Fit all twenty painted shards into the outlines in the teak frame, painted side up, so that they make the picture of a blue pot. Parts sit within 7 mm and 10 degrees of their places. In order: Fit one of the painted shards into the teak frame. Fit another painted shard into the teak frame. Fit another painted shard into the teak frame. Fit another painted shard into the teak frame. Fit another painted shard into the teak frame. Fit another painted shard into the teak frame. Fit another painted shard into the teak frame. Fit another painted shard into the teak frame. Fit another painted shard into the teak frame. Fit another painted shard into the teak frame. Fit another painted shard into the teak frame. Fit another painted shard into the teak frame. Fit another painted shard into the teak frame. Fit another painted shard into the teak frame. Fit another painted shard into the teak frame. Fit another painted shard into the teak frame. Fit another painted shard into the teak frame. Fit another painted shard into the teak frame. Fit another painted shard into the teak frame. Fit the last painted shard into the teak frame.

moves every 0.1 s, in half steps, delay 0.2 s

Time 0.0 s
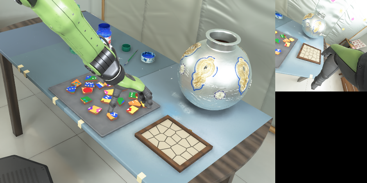C536 R506664458500600500589500545096t515488623i521606624m504606625r487607622e450557419

hold
B500500502
B500500509
B500500518
B500500528
R501498504 B500500536
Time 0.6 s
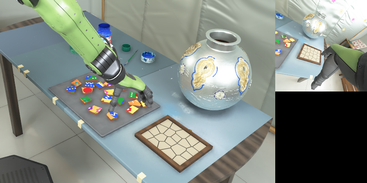C536 R506664460500600500589500546096t515488623i521606624m504606625r487607622e450557420

B500500544
B500500551
B500500559
B500500565
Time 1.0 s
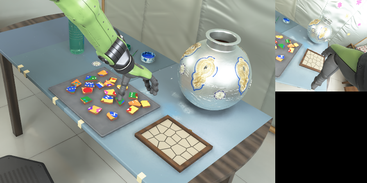C536 R512664478500600500583500556096t515488623i521606624m504606625r487607622e459557430

B500500570
B500500574
R497498503 B500500578
B500500580
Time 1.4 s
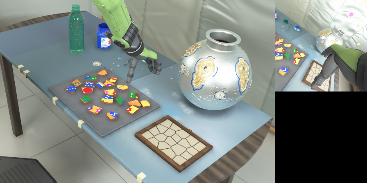C536 R516664508500600500570500571096t515488623i521606624m504606625r487607622e473557450

R499498501 B500500583
B500500583
B500500583
B500500582
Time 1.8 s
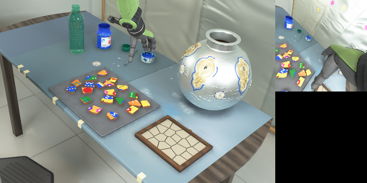C536 R511664551500600500548500588096t515488623i521606624m504606625r487607622e487557487

B500500581
B500500577
B500500572
B500500567
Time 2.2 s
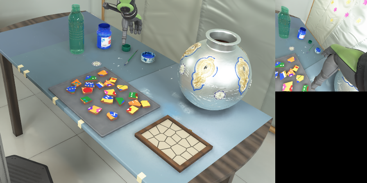C536 R498664586500600500526500597096t515488623i521606624m504606625r487607622e490557518

B500500561
B500500555
R501500499 B500500548
B500500540
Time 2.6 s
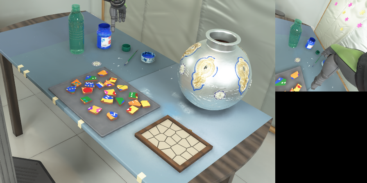C536 R484664608500600500510500600096t515488623i521606624m504606625r487607622e488557537

B500500531
R500500497 B500500523
B500500514
R501500499 B499500507
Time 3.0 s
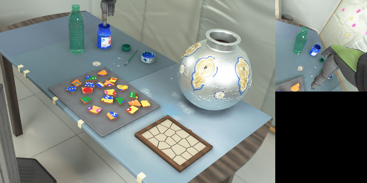C536 R473664621500600500498500600096t515488623i521606624m504606625r487607622e484557553

B492500511
B479500526
R497498497 B465499544
R496494493 B454498557
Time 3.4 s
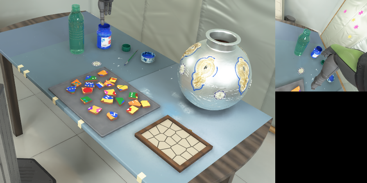C536 R468664624500600500493500600096t515488623i521606624m504606625r487607622e482557556

R496494493 B448497565
B445497568
B448497565
B455498556
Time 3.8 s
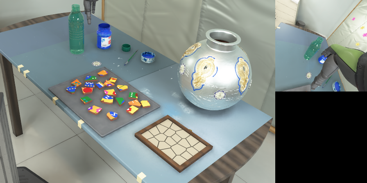C536 R450663620500600500478500597096t515488623i521606624m504606625r487607622e476557557

B466498544
B479499526
R499502504 B492499507
R501504504 B500499490
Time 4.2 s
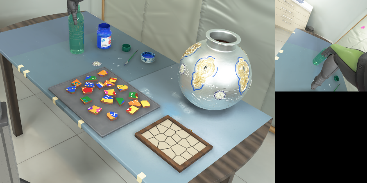C536 R435663615500600500463500593096t515488623i521606624m504606625r487607622e469557557

B502499475
B500499462
R504498496 B500499449
B500499439
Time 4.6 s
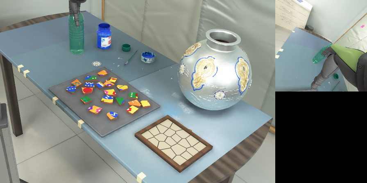C536 R443664612500600500468500595096t515488623i521606624m504606625r487607622e474558550

B500499431
B499499427
R500500500 B500499425
B500499427
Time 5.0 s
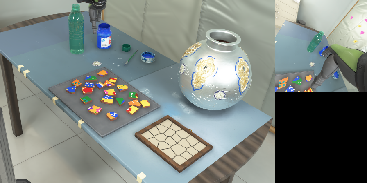C536 R465664596500600500485500599096t515488623i521606624m504606625r487607622e484558534

B500499431
R499500501 B499499438
B499499447
B500499459
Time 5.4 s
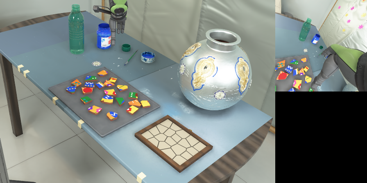C536 R491664570500600500508500600096t515488623i521606624m504606625r487607622e495558502

B500499473
R497498503 B500499488
R496498504
hold
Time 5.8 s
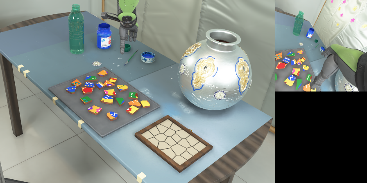C536 R499664559500600500517500599096t515488623i521606624m504606625r487607622e497558491

hold
hold
hold
B500500500
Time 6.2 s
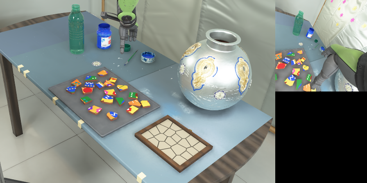C536 R499664559500600500517500599096t515488623i521606624m504606625r487607622e497557491

Ri498500500m500487500r500495501
Ri496500500m500461491r500472499
Ri495500500m501444468r501440477
Rm502454454r502442452
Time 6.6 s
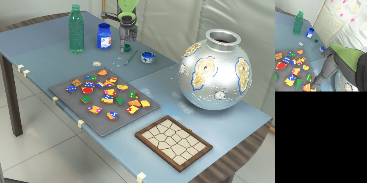C536 R499664559500600500517500599096t515488623i520606624m504598625r487603622e497557491

Ri498500500m502477460r505467452
Rm501494479r502492468
hold
Rr500500494
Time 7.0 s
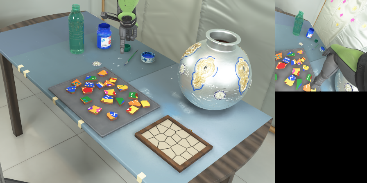C536 R499664559500600500517500599071t515488623i516604624m506544578r490540575e497557491

B500500498
B500500492
B500500487
B500500489
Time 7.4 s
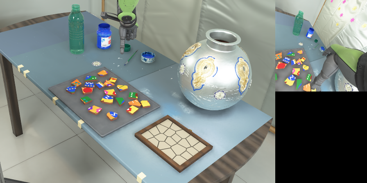C536 R499664559500600500517500599072t515488623i516606624m506544575r490540566e497557491

hold
hold
hold
R501502496506514500500t500505501i500495501 B500500500
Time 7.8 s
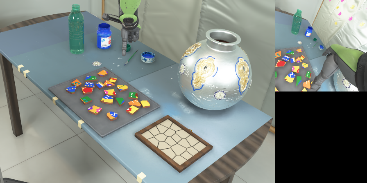C536 R501664555500600500520500598072t515488623i516606624m506544575r490540566e498558487

R507502487514532500500t500512501i500489501
R511504477520552500500t500512501i500488501
R513506470523564503500t500513500i500487500
R511508469525572506500t500512500i500487500
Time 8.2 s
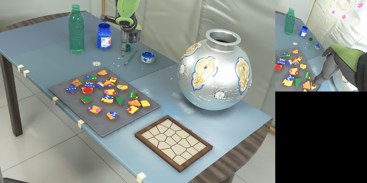C536 R502664554500600507535494594059t515496624i516597625m506544575r490540566e498561482

R510510467524574507500t500513500i500487500
R509512469523572509500t500503500i500498500
R510514470521574510500t500512499i500489499m500500498r500500499
R511518472518574510500t500502500i500497500m500500499r500499500
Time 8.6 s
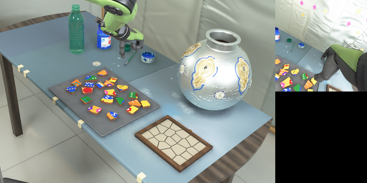C536 R505666547504597525581482555036t515511624i516581625m506544575r490540566e492583460

R513520473516574510500t500503500i500496500
R513522476514574511500t500505500i500494500r500500501
R513522476511576511500t501521496i502479496m500500498r500501498
R514524475507576510500t500504500i500496500m500500501r500501500
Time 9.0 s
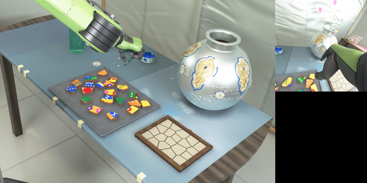C536 R508671542512594533599486502028t515516624i515576625m506544574r490540566e481606455

R513526476501572510500t500495501i499508501m500500501
R509522480500560508500
R506514486497544506500
R503506492497524503500
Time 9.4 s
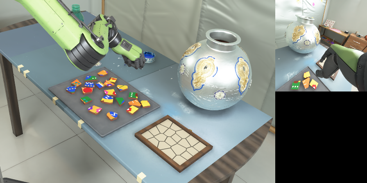C536 R510676537521594527588494452025t515519624i515575625m506544574r490541566e471622463

hold
hold
hold
R500500500
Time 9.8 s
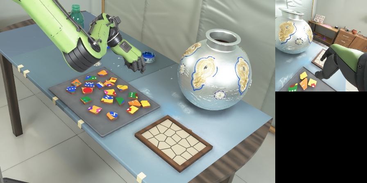C536 R511677536522595524582495443028t515517625i515577625m506544574r490541566e469625466

R500506500e501506499
R500518500e500516500
R500530500e500530500
R499540501e500540500
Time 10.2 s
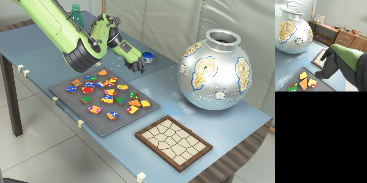C536 R511678536522595524582495443028t515517625i515577625m506544574r490541566e470625466

R499550501e497546500
R499558501e496550501
R499556501e497548500
R499546501e500546500
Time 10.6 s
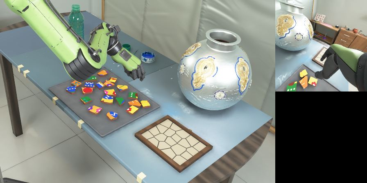C536 R511688536522595524582495443028t515517625i515577625m506544574r490541566e469633466

R499546501e500544500
R499546501e500544500
R499548501e500546500
R499544501e500544500
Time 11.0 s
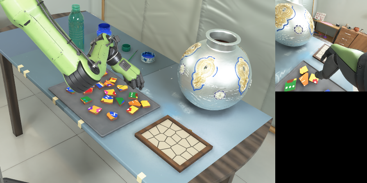C536 R511700536521595524582496443028t515517625i515577625m506544574r490541566e469646466

R499546501e500544500
R500546500e500544500
R500546500e500546500
R499546501e500544500
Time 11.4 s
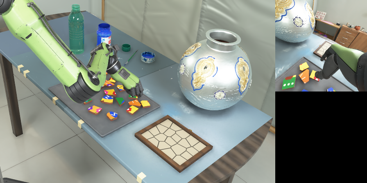C536 R511710536521595524582496443028t515517625i515577625m506544574r490541566e469656466

R499546501e500546500
R499538501e501544499
R499526501e504534499
R499514499e501520499
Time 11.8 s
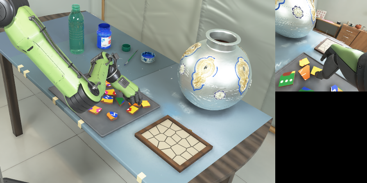C536 R511718536522595524582496443028t515517625i515577625m506544574r490541566e469663466

hold
hold
R500502500
hold
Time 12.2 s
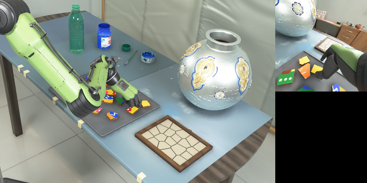C536 R511720536522595524582495443028t515517625i515577625m506544574r490541566e470668466

hold
R499522499501500504500
R500540497503500506500t500503500i500497500
R500538497503500506500t500506499i500496499
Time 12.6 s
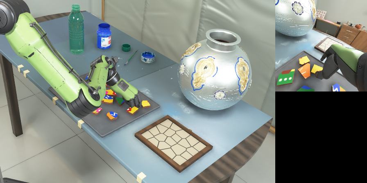C536 R511722536521595524582496443028t515517625i515577625m506544574r490541566e469669466

R500524497t500504500i500497500
R500512500t500510500i500490500
Rt500503500
R500502500500500500500t500504500i500495500
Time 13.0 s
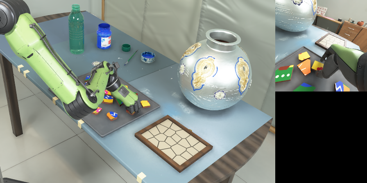C536 R511728535519595525582499443022t515522624i515573625m506544574r490541566e467670466

Rt500503499
Rt500509498i501493498m500500498r500500498
Rt501514497i502488497m500500497r500500497
R500500500m500500497
R500496500t501514497i502487497m500500497r500500497
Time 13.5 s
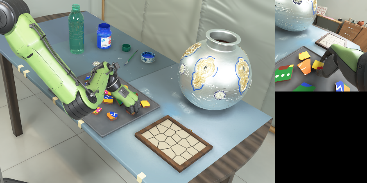C536 R511728535519595525582499443017t515524624i515569625m506544573r490541565e467670466

R500490500499500499500i501487497m500500497r500500497
R500480500m500500497
R499472501499500496500m500500497r500500497
R499466501499500496500
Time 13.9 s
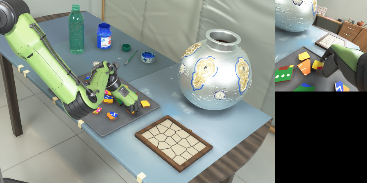C536 R511726535519595524582498443016t515525624i515569625m506544569r490541561e468670466

R497466500499500496500m500500497r500501497
R499478499
Rm500500497r500501498
R501498501500500500500
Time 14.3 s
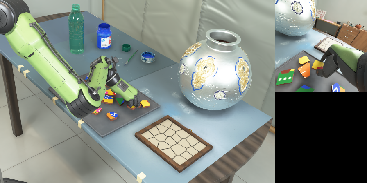C536 R510721535522595524582495443016t515525624i515569625m506544566r490541558e469668465

hold
Rm500501499r500501499 B500500499
B500500489
B500500472
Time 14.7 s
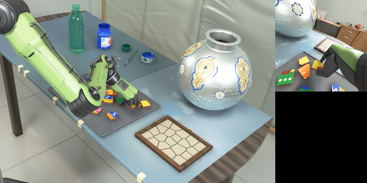C536 R511720535523595523582494443016t515525624i515569625m506544563r490542557e470668465

R500500497 B500500454
R500500494 B500500444
B500500441
B500500446
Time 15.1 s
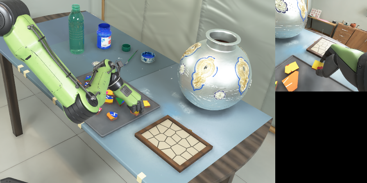C536 R516720521525595521576494436017t515525624i515569625m506545563r490543556e469668458

B500500458
B500500476
R500500503
hold
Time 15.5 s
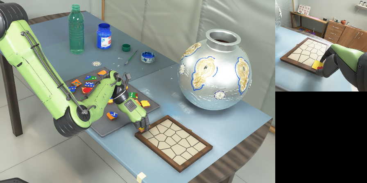C536 R521720498528594517566494425017t515525624i515569625m506545563r490543556e465668441

R500498503
hold
hold
hold
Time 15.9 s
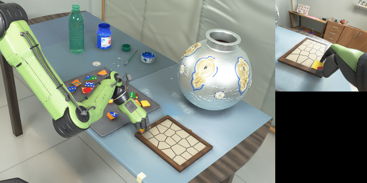C536 R521720499528595517566494425017t515525624i515569625m506545563r490543556e465668441

R523496497496500499500
R547492493490498499500
R576488489486498497500
R598486482483498497500
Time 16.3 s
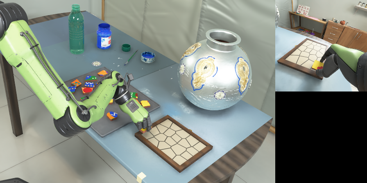C536 R524720499528595515566492425017t515525624i515569625m506545563r490543556e465668442

R609486479484500499500
R608490477489500500500
R608494477
R608500477
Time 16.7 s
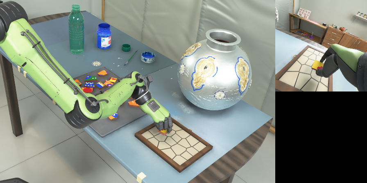C536 R545718495529596505567484427017t515525624i515569625m506545563r490543556e472665449

R606506476506496497500
R599510475510496496500
R575508479510496496500
R550506484508496497500
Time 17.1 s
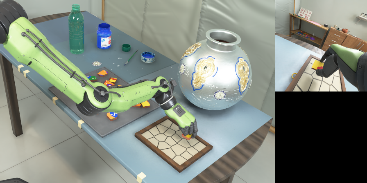C536 R568719491529596507568484428017t515525624i515569625m506545563r490543556e478661460

R524502490506498497500
hold
hold
hold
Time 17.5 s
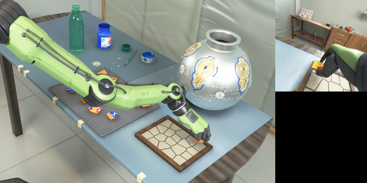C536 R577720489530595512569487429017t515525624i515569625m506545563r490543556e482658467

hold
hold
R499510496499500504500
R497522492499502507500
R497524494500502506500
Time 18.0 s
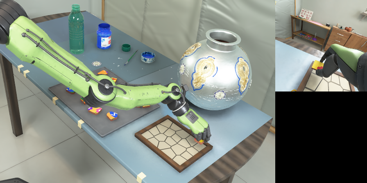C536 R577720488530595512569487429017t515525624i515569625m506545563r490543556e482658467

R499518499503500503500
R499512499
R499508499
R500504500
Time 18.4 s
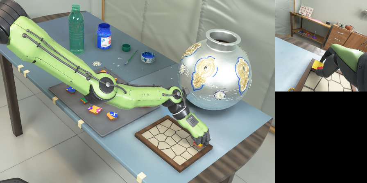C536 R577724487527596512569490428017t515525624i515569625m506545563r490543556e482658470

R501504501501500501500t500510498i501490498
Rt500503499i500497499
R500502500t500499500i500501500
Rt500498500i500502500
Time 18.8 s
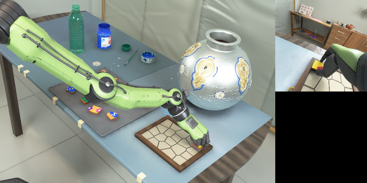C536 R577726487526596513569491428017t515525624i515569625m506545563r490543556e482658471

Rt500497500i500503500
Rt500497500i500503500
Rm500499504r500499503
R500498500m500500506r500499505
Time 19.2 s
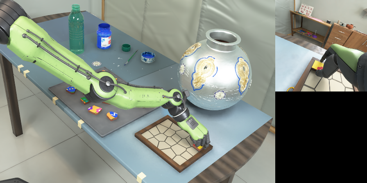C536 R577726487526596513569491428021t515522624i515572625m506545563r490543556e482658471

R500494500m500500506r500499506
R500488500499500499500m500500506r500499506
R500480500497500497500m500499505r500499505
R496474501496502499500t500496500i500503500
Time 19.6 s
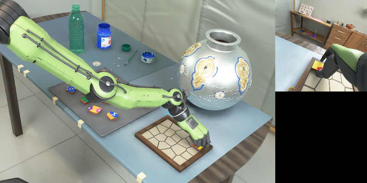C536 R577726487526596513569491428023t515520625i515573625m506544568r490542560e482658471

R479464510494516503500t500493500i500506500m500500502r500499502
R456456518496532510500t500494500
R432464525497546514500m500500501
R415478531500552520500
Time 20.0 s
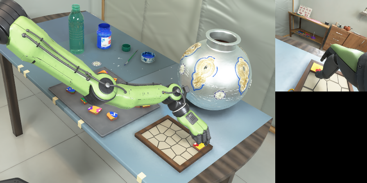C536 R575720487527596509565488425027t515517625i515576626m506543573r490541565e482658468

R401496534500556520500
R397506535499556518500
R412512528499544516500
R436512521499530510500
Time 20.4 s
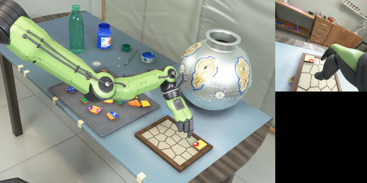C536 R555716494515599499531494405032t515514625i515579625m506543574r490540566e480660476

R466510511499516504500
R487504504500506503500
hold
hold
